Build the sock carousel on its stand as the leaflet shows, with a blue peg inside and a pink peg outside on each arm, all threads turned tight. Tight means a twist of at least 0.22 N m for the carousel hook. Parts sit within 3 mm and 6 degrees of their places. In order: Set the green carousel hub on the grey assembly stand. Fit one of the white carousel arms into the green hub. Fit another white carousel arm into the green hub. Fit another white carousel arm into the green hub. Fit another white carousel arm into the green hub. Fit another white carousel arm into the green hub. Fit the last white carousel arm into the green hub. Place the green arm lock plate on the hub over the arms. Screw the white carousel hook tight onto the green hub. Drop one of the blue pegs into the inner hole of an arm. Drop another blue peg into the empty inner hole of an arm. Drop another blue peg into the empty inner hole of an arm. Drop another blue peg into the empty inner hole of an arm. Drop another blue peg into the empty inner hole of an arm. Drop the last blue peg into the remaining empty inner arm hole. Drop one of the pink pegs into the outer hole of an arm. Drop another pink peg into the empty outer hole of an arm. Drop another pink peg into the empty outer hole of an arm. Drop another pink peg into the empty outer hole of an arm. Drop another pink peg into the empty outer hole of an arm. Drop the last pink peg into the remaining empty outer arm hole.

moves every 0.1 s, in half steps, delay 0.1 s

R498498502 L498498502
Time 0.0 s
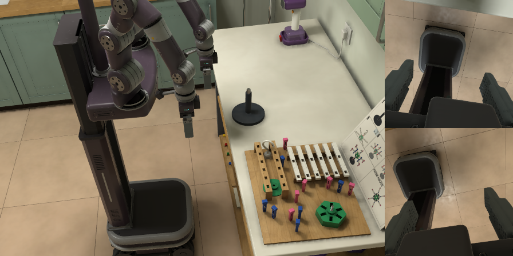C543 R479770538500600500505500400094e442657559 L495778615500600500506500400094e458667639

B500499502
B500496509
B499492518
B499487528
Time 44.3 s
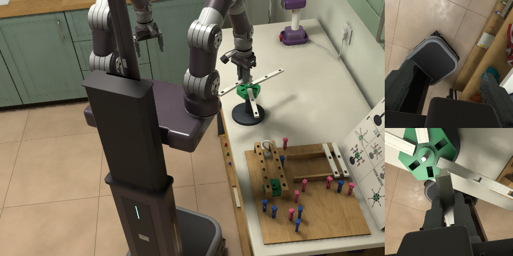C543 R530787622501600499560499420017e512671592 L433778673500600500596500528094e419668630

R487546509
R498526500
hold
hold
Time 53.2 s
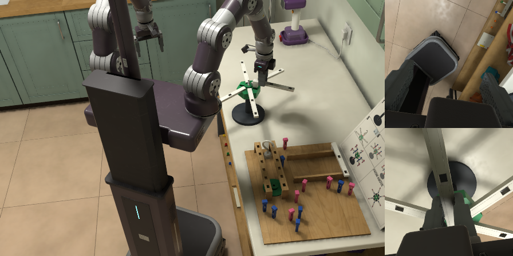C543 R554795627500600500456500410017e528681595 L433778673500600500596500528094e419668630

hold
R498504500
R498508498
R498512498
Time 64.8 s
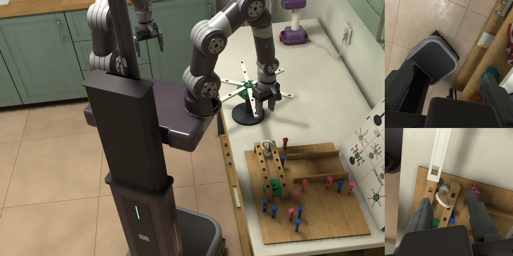C543 R552798575500600501590499545048e536675566 L433778673500600500596500528094e419668630

R499562380498532498500e577548422 Le500502498
R493562381498532498500
R489562383500530498500
R480564393498528498500
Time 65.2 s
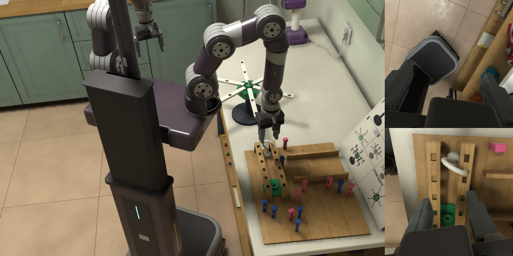C543 R552812550500600501597500523048e549686546 L434778673500600500596500528094e419668630

R479562407498524500500
R484550431498518500500
R488534457496512500500
R493518482
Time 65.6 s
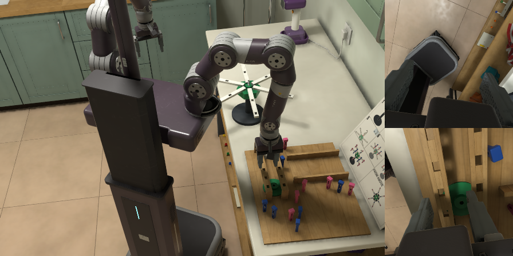C543 R549824532500600501600500507048e552697530 L434777672500600500596500528094e419668630

R496506494
hold
R498498500500500498500
hold
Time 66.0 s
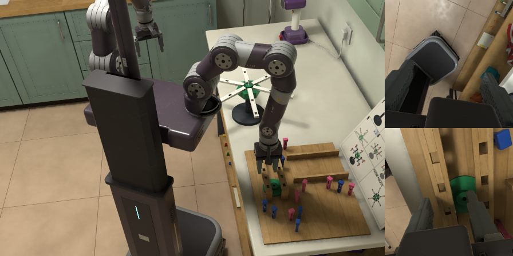C543 R548825531500600500600500507048e552698530 L434778673500600500596500528094e419668630

hold
R498516500
R498534500
R498548500
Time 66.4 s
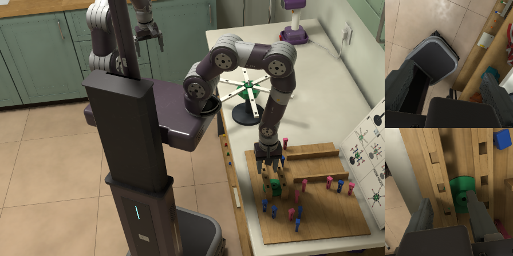C543 R548827531501600500600499507048e553701529 L433778672500600500596500528094e419668630

R498552500
R500548500
R500538500
R498526500
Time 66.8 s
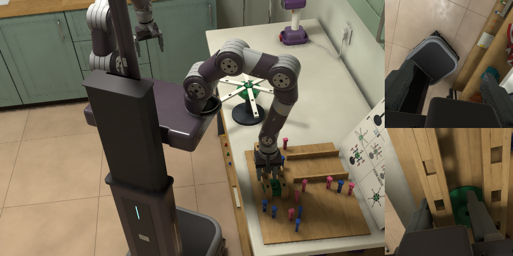C543 R549838531500600500600500507048e556712528 L434778672500600500596500528094e419668630

R496518500
R490508499
R484502499
R480502499
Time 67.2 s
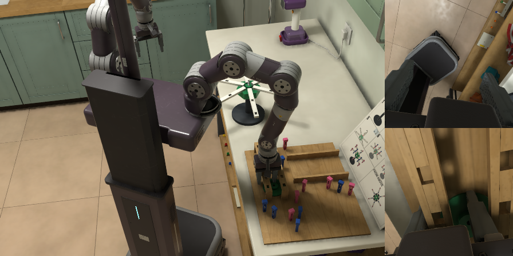C543 R548841531501600500600499507048e556715527 L433778673500600500596500528094e419668630

R482500499
R488482499
R494458500
R496422500500504502500
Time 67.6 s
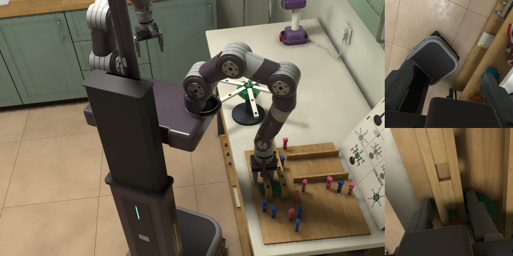C543 R545837531501600500600499507048e555711527 L434778672500600500596500528094e419668630

R494404498500514502500
R490424491500546500500
R489458485500580500500
R489484481502598500500
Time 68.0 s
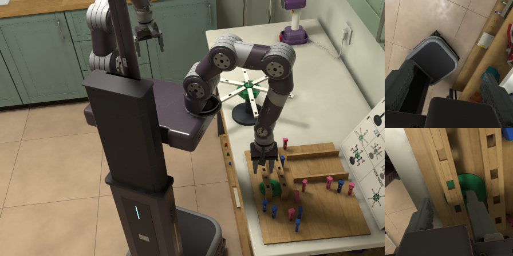C543 R544822529501600499597499475048e549695527 L433778673500600500596500528094e419668630

R489494479502602500460
R487496479500600502460
R487498481500598502467e497500478 Le500502500
R487500483500594500500
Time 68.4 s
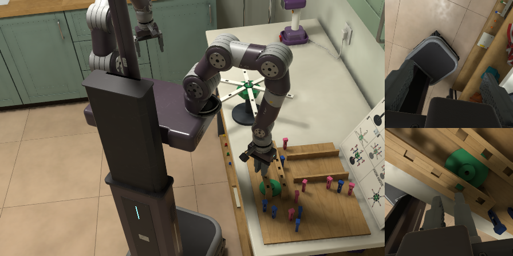C543 R542822525500600500562500422005e547695522 L434778672500600500596500528094e419668630

R489506485500584500500
R493512490498564500500
R494518492498542500500
R496512496500522500500
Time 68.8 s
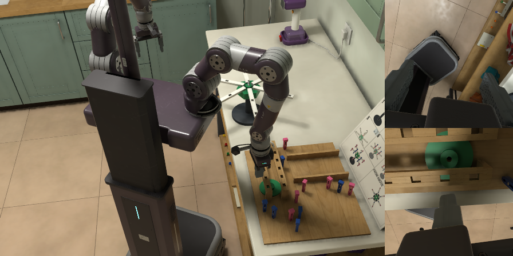C543 R540824523500600499512499401000e547697519 L433778672500600500596500528094e419668630

hold
hold
hold
R498516500
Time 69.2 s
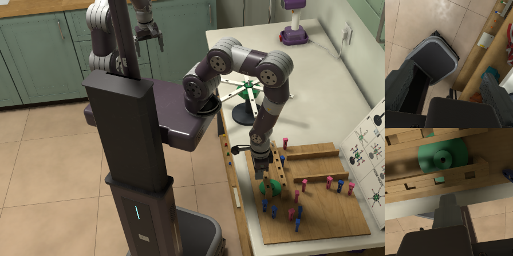C543 R540825522500600500506500400000e547698518 L433778672500600500596500528094e419668630

R500536500
R500548502
R500552500
R498548500
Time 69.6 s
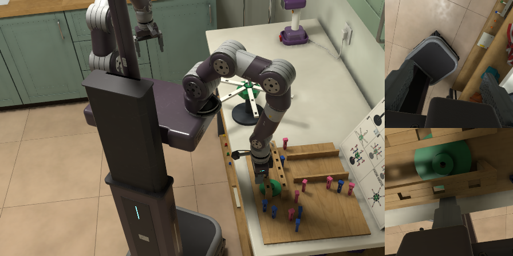C543 R540835522500600500507500400000e550708517 L434778672500600500596500528094e419668630

R498538500
R498526500
R496518500
R488508499
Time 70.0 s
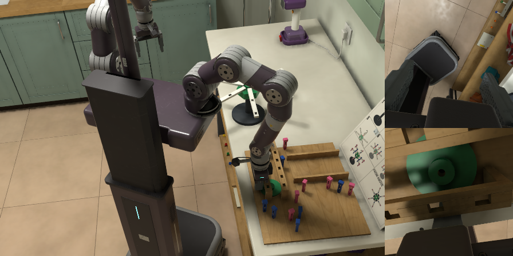C543 R540841522500600500507500400000e551715516 L433778672500600500596500528094e419668630

R480504499
R474504499
R472504498
R472504498
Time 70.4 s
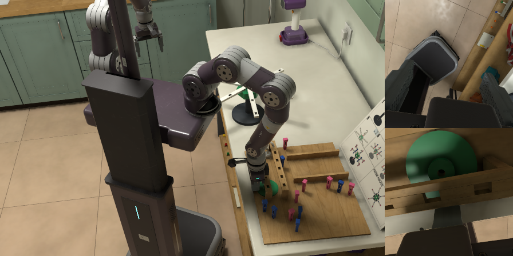C543 R536841522501600500507500400000e549716513 L433778672500600500596500528094e419668630

R474500501
R484484501
R498460500
R512434501
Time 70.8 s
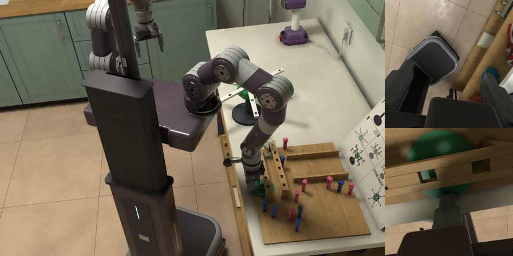C543 R533837522501600500507500400000e547712512 L434778672500600500596500528094e419668630

R522422501500500500536
R530440504
R530466504
R522486501
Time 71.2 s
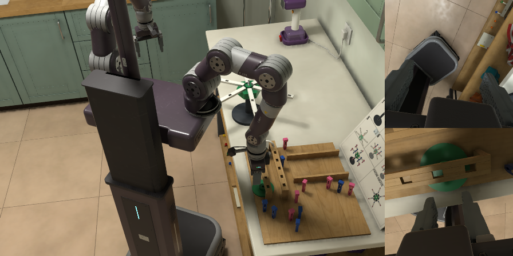C543 R539826522501600499507499400036e546699518 L433778673500600500596500528094e419668630

hold
hold
hold
R498516500
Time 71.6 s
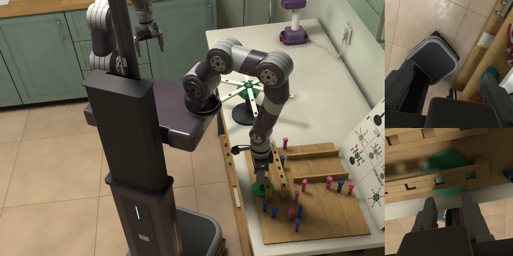C543 R540825522500600500507500400036e547698518 L433778672500600500596500528094e419668630

R498534502
R498548502
R500552500
R498548500
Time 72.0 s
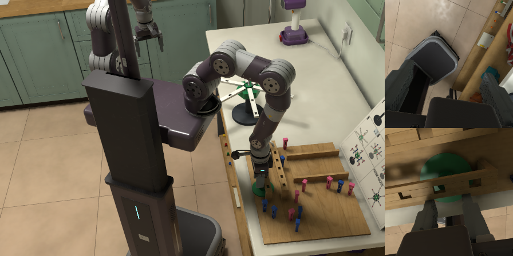C543 R540835522500600500507500400036e550708517 L434778672500600500596500528094e419668630

R498538500
R498526500
R496516500
R492508500
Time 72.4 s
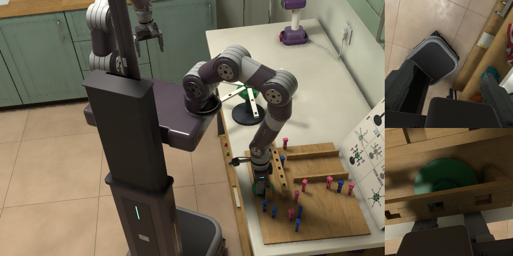C543 R540841522501600500507500400036e551715516 L433778672500600500596500528094e419668630

R486504499
R482504499
R484500499
R490484499
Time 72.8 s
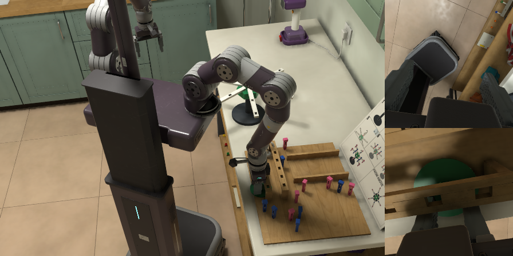C543 R537841522501600500507500400036e550715514 L433778672500600500596500528094e419668630

R496462500
R498438502
R498424502500500500504
R506438500
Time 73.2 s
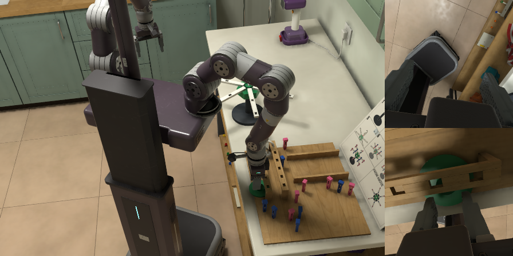C543 R537828522501600499507499400040e547704516 L433778672500600500596500528094e419668630

R512464501
R512486501
hold
R500498500
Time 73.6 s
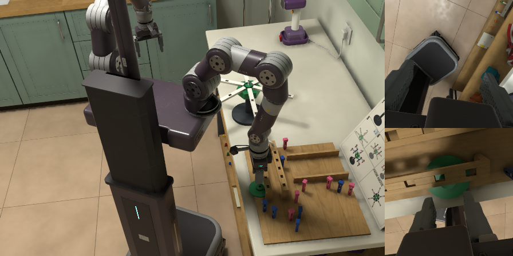C543 R539825522500600500507500400040e546699518 L434778672500600500596500528094e419668630

hold
hold
hold
hold
R500518500
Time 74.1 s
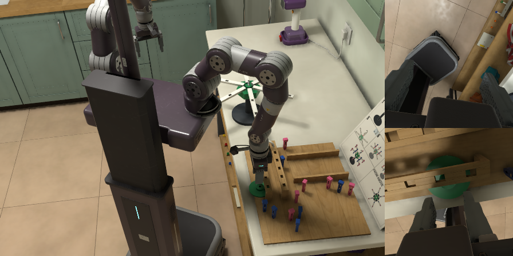C543 R539825522500600500507500400040e546698518 L433778672500600500596500528094e419668630

R500540500
R498554500
R498556500
R498548500
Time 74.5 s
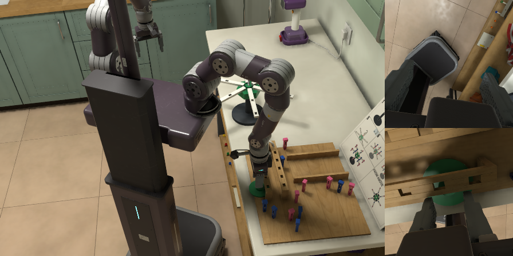C543 R539834522500600500507500400040e549709516 L433778672500600500596500528094e419668630

R498534500
R498518502
hold
R498498500
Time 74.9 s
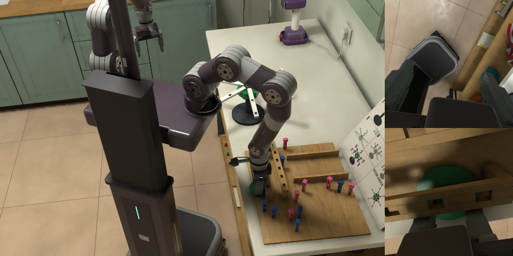C543 R539841523500600500507500400040e550715516 L434778672500600500596500528094e419668630

R498496500500500500460
R498498500
hold
hold
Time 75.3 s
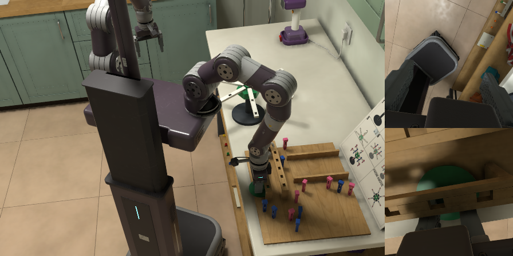C543 R539841523500600500507500400029e550715516 L433778672500600500596500528094e419668630

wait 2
R488496499
R476496499
R468496498
R466498498
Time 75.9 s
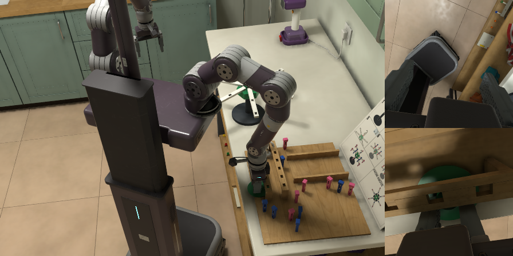C543 R536840522500600500507500400029e548715513 L434778672500600500596500528094e419668630

R468498498
R474494499e491504481 Le500502500
R484476499
R494452502
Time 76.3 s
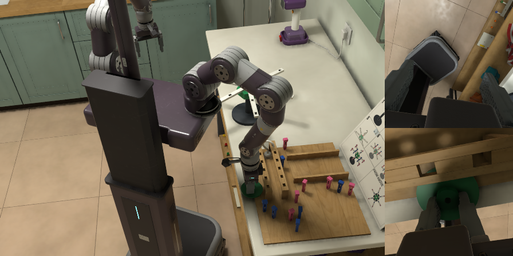C543 R530839522500600500507500400029e546714510 L433778672500600500596500528094e419668629

R502418506500496500500
R509396519500488500500
R525398552500470500500
R541412584500452500500
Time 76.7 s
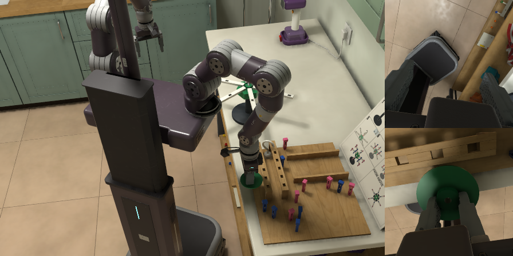C543 R533819527501600499517499401029e544693520 L433778672500600500596500528094e419668629

R550424605502440500500
R550430613504436500500
R542432615504436502500
R536432614504434502500
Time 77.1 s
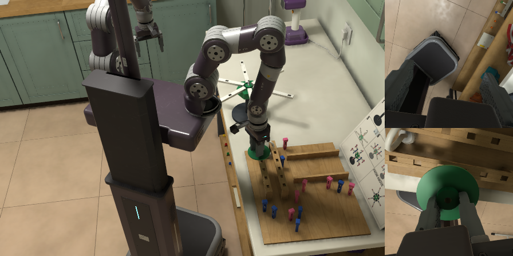C543 R542806547501600499553498415029e542677550 L434778673500600500596500528094e419668629

R529436616504432500500e435448588
R525444620502430500500e440460577
R515460627500426500500e471484544 Le502494506
R514472639502424500500
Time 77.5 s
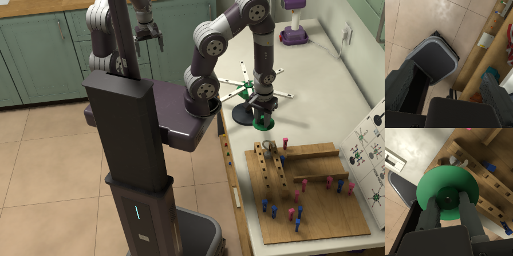C543 R549792575501600499590499456029e530668568 L433777673500600500596500528094e419668629

R504480642502422500500
R494480644502422502500
R484480641504424502500
R476484639504426502500
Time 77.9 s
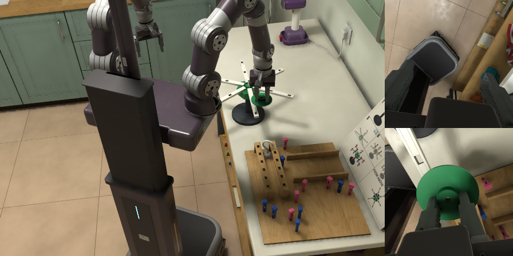C543 R548789605501600499599499510029e524669583 L434778673500600500596500528094e419668630

R471494631504430500500
R469504618504438500500
R475516587504454502500
R483520553502472502500
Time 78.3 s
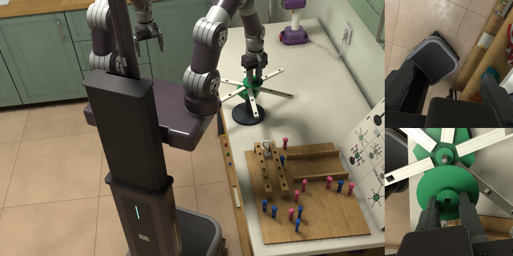C543 R542790629500600500586500551029e521674595 L433778673500600500596500528094e419668630

R491514524502486500500
hold
hold
hold
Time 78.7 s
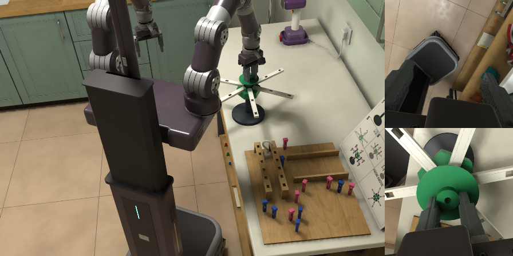C543 R541792632500600500583499556029e520676598 L433778673500600500596500528094e419668630

hold
hold
R498502500
R498506500
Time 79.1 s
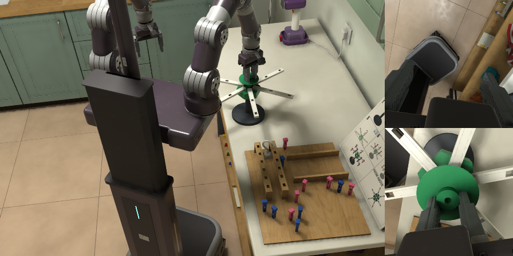C543 R541792632500600500583500556029e520676598 L433778673500600500596500528094e419668630

R498510498
R498514498
R498520498500500498500
R498522498
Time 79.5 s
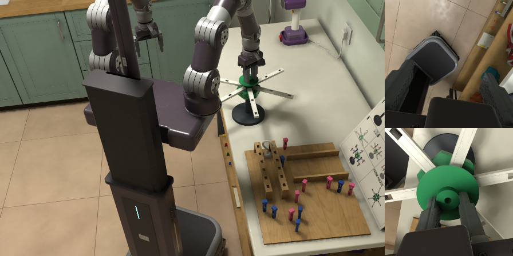C543 R541795632501600500583499556029e521679600 L433778673500600500596500528094e419668630

R498522498
R500520498
R500514498
hold
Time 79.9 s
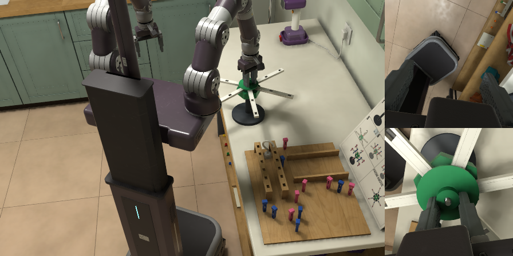C543 R541800632501600500583499556029e522682602 L433778673500600500596500528094e419668630

hold
hold
R498498498500498500513
hold
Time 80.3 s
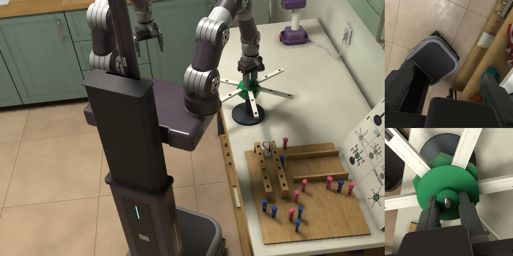C543 R541800632501600500583499556030e522682602 L433778673500600500596500528094e419668630

R498498498500500500500
hold
R500494498
R500476498
R504458492500494500482
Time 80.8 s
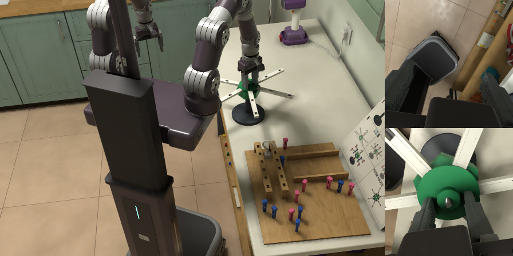C543 R541798632501600500583499556042e522680601 L433778673500600500596500528094e419668630

R518452467500478500500
R535462440500458500500
R547488413500440500500
R552512393500426500500
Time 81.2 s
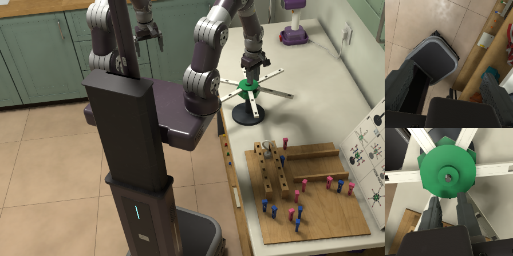C543 R546791624501600501569499573024e524674592 L433778673500600500596500528094e419668630

R547526384500422500500
R535534382498428500500
R523540381498446500500
R513546381498468498500
